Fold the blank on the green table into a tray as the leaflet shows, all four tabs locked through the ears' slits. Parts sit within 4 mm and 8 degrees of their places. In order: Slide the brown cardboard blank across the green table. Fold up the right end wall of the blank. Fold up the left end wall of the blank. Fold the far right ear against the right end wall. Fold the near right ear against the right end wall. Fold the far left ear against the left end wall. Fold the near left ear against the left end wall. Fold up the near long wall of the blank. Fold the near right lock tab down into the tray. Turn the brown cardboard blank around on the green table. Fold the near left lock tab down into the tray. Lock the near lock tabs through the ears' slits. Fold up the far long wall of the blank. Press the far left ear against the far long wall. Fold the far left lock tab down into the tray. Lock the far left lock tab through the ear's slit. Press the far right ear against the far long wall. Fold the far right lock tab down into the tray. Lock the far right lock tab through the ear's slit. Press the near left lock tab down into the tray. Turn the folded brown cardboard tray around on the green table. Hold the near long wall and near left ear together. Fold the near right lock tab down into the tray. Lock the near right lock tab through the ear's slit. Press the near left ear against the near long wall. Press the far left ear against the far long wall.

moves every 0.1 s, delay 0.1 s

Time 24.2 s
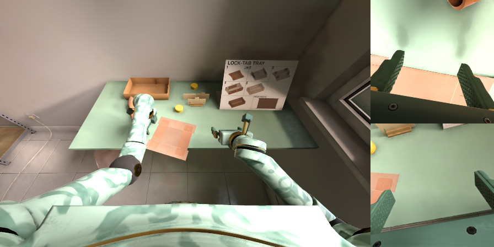C554 R545620329500564577600500500110e594606238 L447654351490599504530499596074e452599278 E500554

L499514495
L500512498
L500507499
L500503499
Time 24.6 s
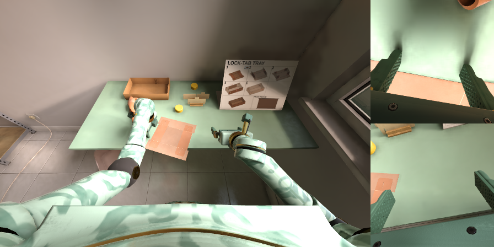C554 R545620329500564577600500500110e594606238 L447659349490599503530500595080e450601276 E500554

hold
hold
Le495502499
Le485503499
Le477503500
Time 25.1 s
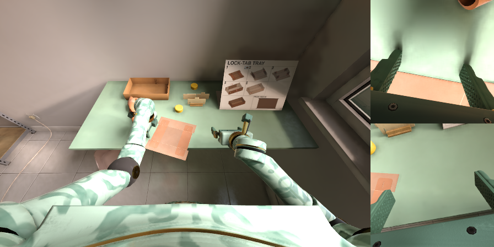C554 R545620329500564577600500500110e594606238 L447659350490599503530500595080e450600277 E500554

Le473502501
Le473501502
Le472499503
L501502499500500500505e477498503
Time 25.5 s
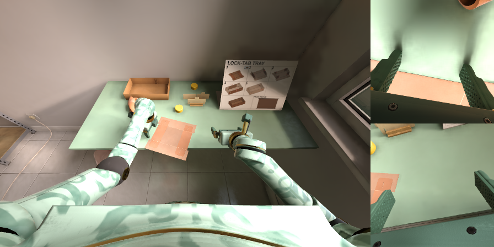C554 R545620329500564577600500500110e594606238 L447659350490599503530500596080e440601278 E500554

L505501497e489500500
L509500495
L512500493501498499500
L512500492501495499500
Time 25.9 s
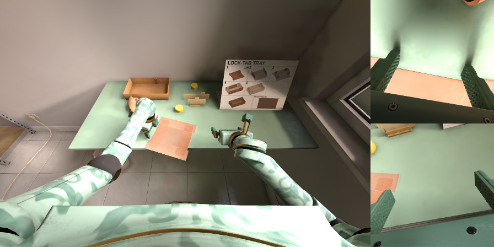C554 R545620329500564577600500500110e594606238 L449659349490599503530500595085e435600278 E500554

L513501491500494500500
L514501491500493500500
L515501490500493500500
L515501490500493500500
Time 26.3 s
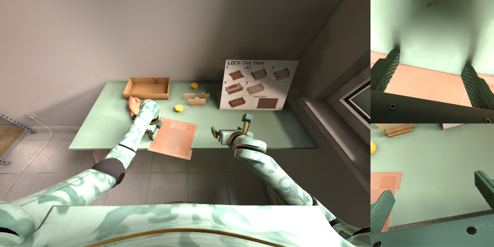C554 R545620329500564577600500500110e594606238 L454659345490599502522500598085e438602276 E500554

L515501489500493500500
L516501490500493499500
L514501491500493500500
L514501491500493500500
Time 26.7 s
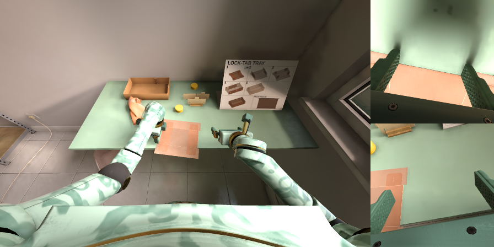C554 R545620329500564577600500500110e594606238 L461659341490599501512500599085e443604273 E500554

L513501491500494500500
L512501492501495500500e504502495
L510501493501495500500
L508501495
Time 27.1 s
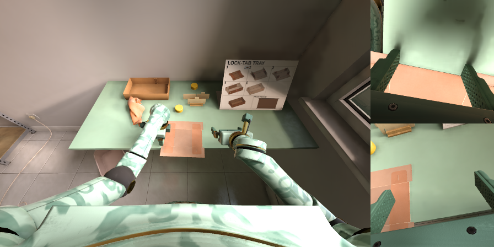C554 R545620329500564577600500500110e594606238 L466659337489599500503500600085e447605270 E500554

L505501497500498499500
hold
hold
L496487500502504502500
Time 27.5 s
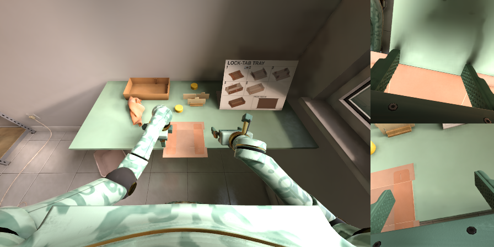C554 R545620329500564577600500500110e594606238 L468659336490600500499500600085e448605269 E500554

L494474499504509504503
L495475498505513505500
L498484497506515506500
L499489498506516506500
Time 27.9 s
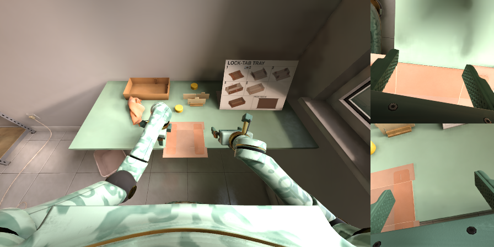C554 R545620329500564577600500500110e594606238 L467651336486599505510496599088e448606267 E500554

L499491497506516506504
L499491497506516506500
L500490497506516506500
L500490498506516506500
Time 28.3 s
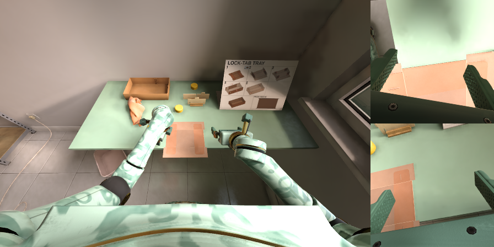C554 R545620329500564577600500500110e594606238 L466647335481596518534489593092e443608263 E500554

L500490498506516506504
L500491498505516506500
L500491497505516506500
L501490497506516506500
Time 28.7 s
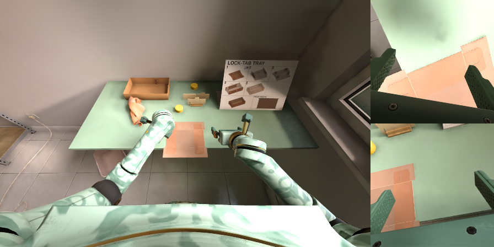C554 R545620329500564577600500500110e594606238 L467643334478593531556486582096e436609262 E500554

L501490497506516506504
L501490498506516506500
L500490498506516506500
L501490497506516506500
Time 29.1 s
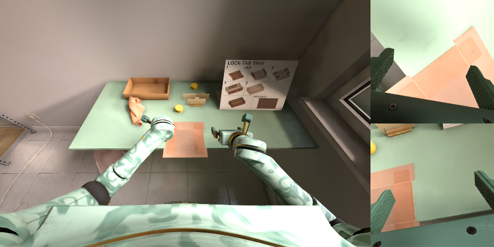C554 R545620329500564577600500500110e594606238 L467639333479587544575485564100e428609261 E500554

L501490497506516506504e477493504
L501490497505515506500e477492505
L502490497505516506500e478492505
L502490497506516505500
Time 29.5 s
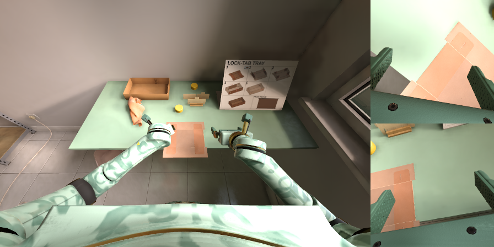C554 R545620329500564577600500500110e594606238 L468634331484581556589488544104e418606262 E500554

L502490497506516505504
L502490497506516506500
L502490497506516506500
L503490497506516506500
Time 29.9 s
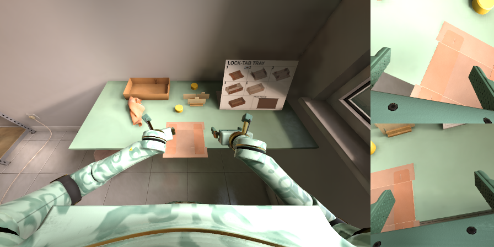C554 R545620329500564577600500500110e594606238 L469630330492575566598493520108e409602264 E500554

L502490497505515505500
L501494498503510503500
hold
hold
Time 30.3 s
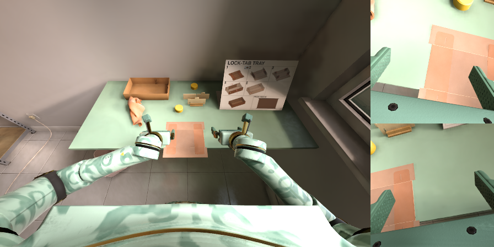C554 R545620329500564577600500500110e594606238 L470626329501570572600499500108e402598266 E500554

hold
R484511495496500500493 L510509511497503501481
R467523490491500500486 L520519523495507501461
R459528489489500500500 L523523530494509501500
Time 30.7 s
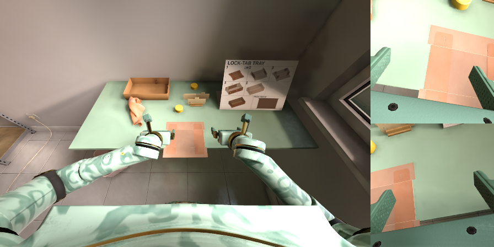C554 R543621329500566575600500500103e592607238 L471628331502571571600500498108e403598268 E500554

R459528488488500500493 L523524530493509500460
R459527487489500500500 L523523529493509500500
R459527487489500500493 L523522528494509501460
R459527488489500501500 L524523528494509501460
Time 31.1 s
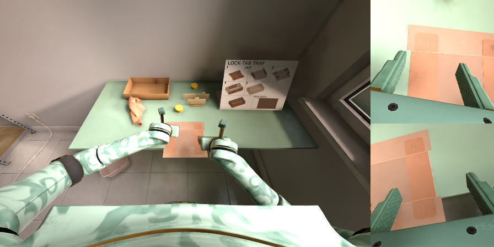C554 R526633323501577564600499500089e575613240 L481638343509577563599501485068e411595278 E500554

R460527488489500501494 L523522528493509500469
R462526488489500500500 L522521527494509500500
R465523488490500500496 L519518525495508500490
R470519490492500501500e472499501 L516515520496507500500
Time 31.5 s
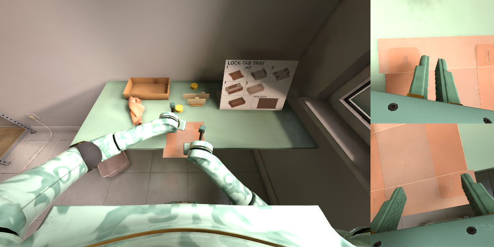C554 R509645319501586551600499500076e559614242 L491649355515583554596501472011e422591287 E500554

R478514492494499501500 L512511515497505500500
R487508495496499500500 L507506508498503500500
hold
hold
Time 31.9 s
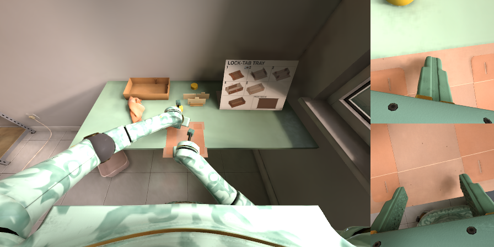C554 R499651315500591542600500500072e550614242 L496654362518586548594499465000e431588291 E500554

hold
hold
hold
R501499500
hold
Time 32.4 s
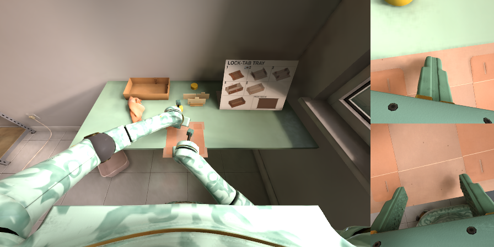C554 R499651315500591542600500500072e550614242 L496654362519586548594499465000e431588291 E500554

hold
hold
R500509499 L500505500499500501500
R500517500 L500509500498500501500
R501517500 L501509500
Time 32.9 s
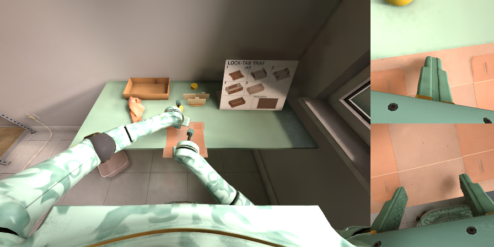C554 R499652315500591542600500500072e551614243 L496655362518586548594499465000e432588292 E500554

R500512500 L501506500
R500509499
R500507500500500500519 L500501499
R500504500
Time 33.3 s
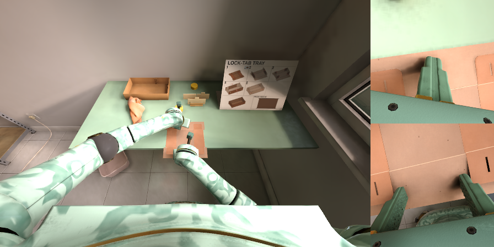C554 R499658315500591542600499500072e553614244 L496658362518587546594499465000e434588291 E500554

hold
hold
hold
hold
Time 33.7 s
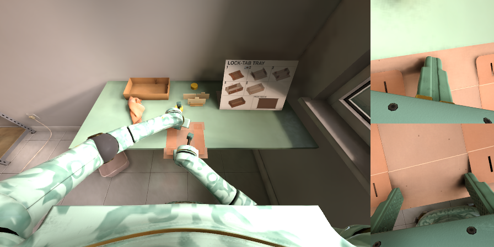C554 R499659315501591542600499500085e553614244 L496658362518587546594499465000e434588291 E500554

hold
hold
hold
hold
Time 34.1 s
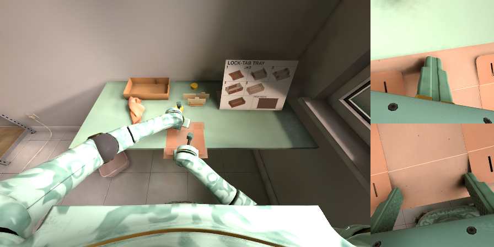C554 R499659315501591542600499500085e553614244 L496658362518587546594499465000e434588291 E500554

hold
hold
hold
hold
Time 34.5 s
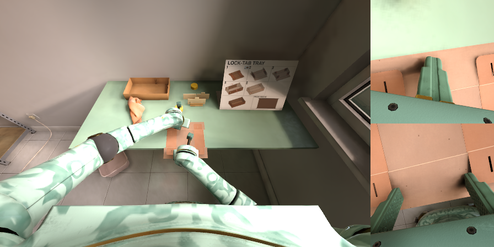C554 R499660316500591542600499500085e553614244 L496658362518587546594499465000e434588291 E500554

hold
hold
hold
hold
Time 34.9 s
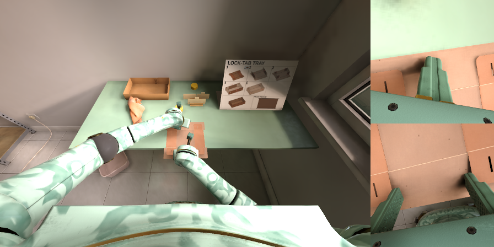C554 R499659315501591542600499500085e553614244 L496658362518587546594499465000e434588291 E500554

hold
hold
hold
hold
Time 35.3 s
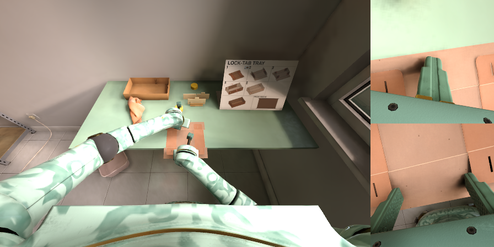C554 R499659315501591542600499500085e553614244 L496658362518587546594499465000e434588291 E500554

hold
hold
hold
hold
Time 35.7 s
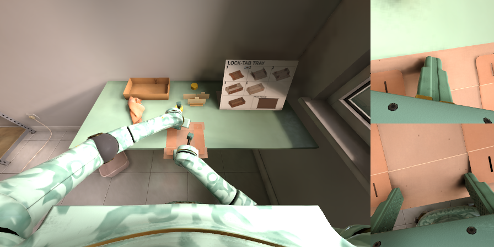C554 R499659315501591542600499500085e553614244 L496658362518587546594499465000e434588291 E500554

hold
hold
hold
hold
